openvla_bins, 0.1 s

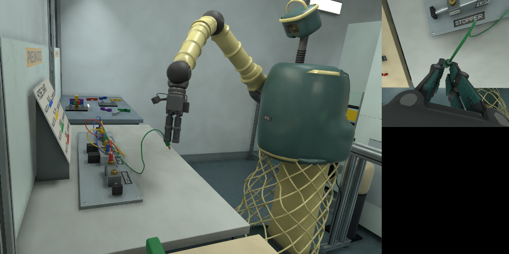R -67 37 925, -11 99 -3, 5 4 100, 14. Camera 448, 10 -97 -24

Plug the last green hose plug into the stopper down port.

117 127 128 132 116 139 0
